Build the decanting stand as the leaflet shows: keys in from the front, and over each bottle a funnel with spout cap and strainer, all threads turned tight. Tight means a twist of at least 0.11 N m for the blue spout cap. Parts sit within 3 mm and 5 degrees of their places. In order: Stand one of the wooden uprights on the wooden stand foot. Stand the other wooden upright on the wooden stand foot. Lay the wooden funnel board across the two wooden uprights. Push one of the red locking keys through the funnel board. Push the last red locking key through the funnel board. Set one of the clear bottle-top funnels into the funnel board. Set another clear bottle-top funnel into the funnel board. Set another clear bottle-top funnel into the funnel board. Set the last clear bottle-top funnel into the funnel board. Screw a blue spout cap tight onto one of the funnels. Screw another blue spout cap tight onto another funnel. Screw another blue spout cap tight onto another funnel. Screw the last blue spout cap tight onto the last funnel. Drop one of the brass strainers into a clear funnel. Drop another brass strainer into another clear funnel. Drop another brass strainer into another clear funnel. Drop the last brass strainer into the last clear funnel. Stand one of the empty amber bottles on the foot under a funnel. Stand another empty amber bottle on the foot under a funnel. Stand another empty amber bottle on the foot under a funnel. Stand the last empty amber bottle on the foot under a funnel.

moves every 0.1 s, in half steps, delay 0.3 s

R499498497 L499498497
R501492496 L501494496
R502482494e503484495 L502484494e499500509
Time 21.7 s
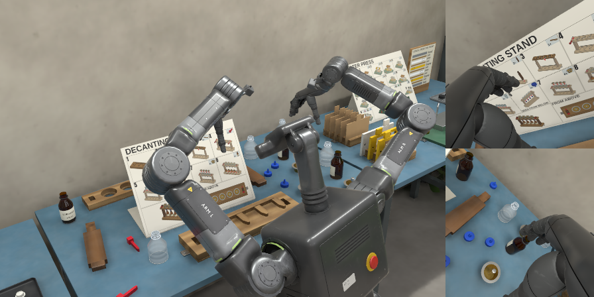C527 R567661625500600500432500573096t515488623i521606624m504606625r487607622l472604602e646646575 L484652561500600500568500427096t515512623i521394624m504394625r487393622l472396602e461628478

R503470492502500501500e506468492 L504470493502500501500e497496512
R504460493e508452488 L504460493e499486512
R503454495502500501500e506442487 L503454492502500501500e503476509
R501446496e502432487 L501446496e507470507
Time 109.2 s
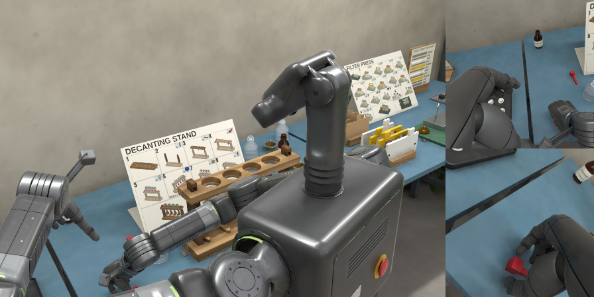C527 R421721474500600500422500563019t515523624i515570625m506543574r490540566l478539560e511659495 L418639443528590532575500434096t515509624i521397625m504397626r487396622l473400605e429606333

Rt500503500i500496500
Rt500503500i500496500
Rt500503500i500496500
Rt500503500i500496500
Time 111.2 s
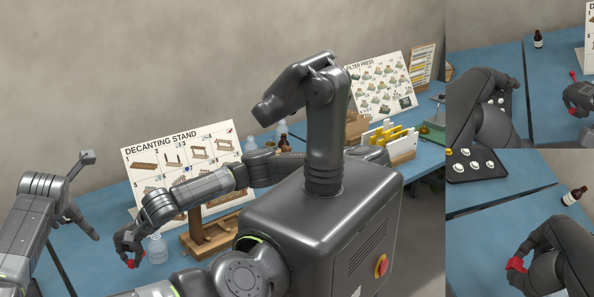C527 R433694480499600500410499543005t515532624i516560625m507544565r490541557l479540552e520648514 L418639443528590532575500434096t515509624i521397625m504397626r487396622l473400605e429606333

R562414533500466500500
R565424533500464500500r500502499
R566440532499462499500
R566456532499462499500
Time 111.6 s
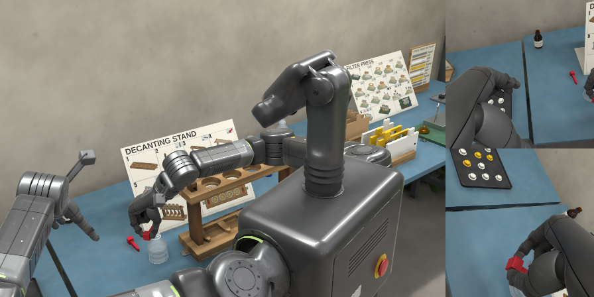C527 R444676487500600500402499520005t515532624i516560625m507545563r490542556l478542551e532639526 L418639443528590532575500434096t515509624i521397625m504397626r487396622l473400605e429606333

R566468535499462499500
R566482535500462500500
R567492536500462500500
R566496535500462500500
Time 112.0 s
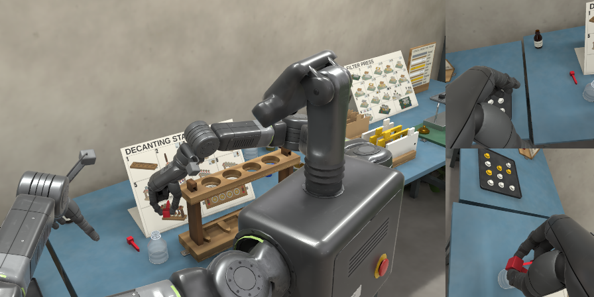C527 R457665493500600500400500494005t515532624i516560625m507545562r490543556l478542550e547632534 L418639443528590532575500434096t515509624i521397625m504397626r487396622l473400605e429606333

R565498533499462499500
R565500533499462499500
R565500536500462500500
R550506535500470500500
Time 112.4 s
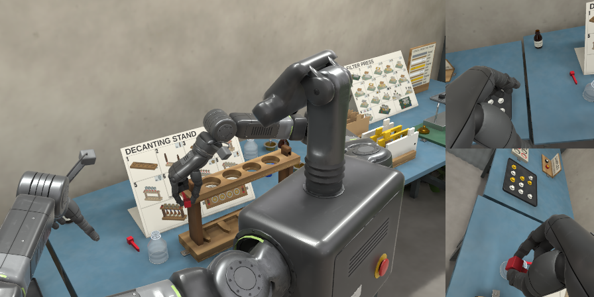C527 R471663501499600500406499467005t515532624i516560625m507545562r490543555l478542550e562632538 L418639443528590532575500434096t515509624i521397625m504397626r487396622l473400605e429607333

R522516534500482500500
R503520524
hold
R499502501
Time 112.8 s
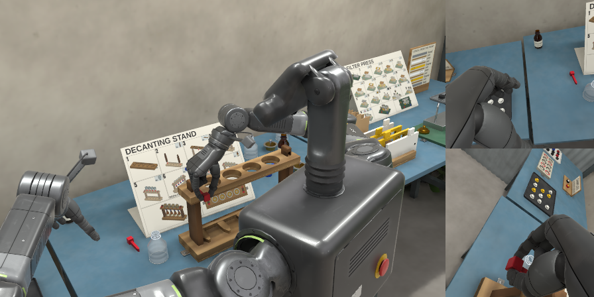C527 R482664508499600500415499447005t515532624i516560625m507545562r490543555l478542550e574633538 L418639443528590532575500434096t515509624i521397625m504397626r487396622l473400605e429607333

R500498500500498500500
hold
hold
hold
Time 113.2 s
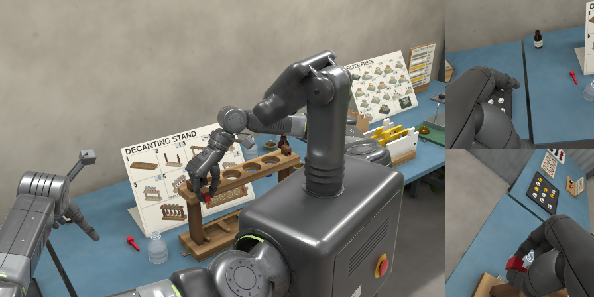C527 R481667510500600499416500445005t515532624i516560625m507545562r490543555l478542550e575634538 L418639443528590532575500434096t515509624i521397625m504397626r487396622l473400605e429607333

hold
hold
R501500499
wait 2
R501498499
hold
R500498500
R498498504497500500500
R497498508493500498500
R495498512490500498500
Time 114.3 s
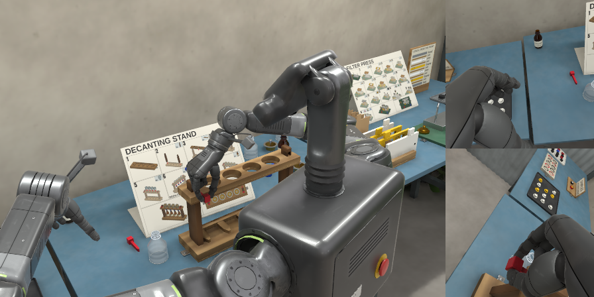C527 R481667510500600499417499444005t515532624i516560625m507545562r490543555l478542550e574634538 L418639443528591532575500434096t515509624i521397625m504397626r487396622l473400605e429607333

R495498512
R495498510
R497498508503500500500
R495498510504500502500e499492501
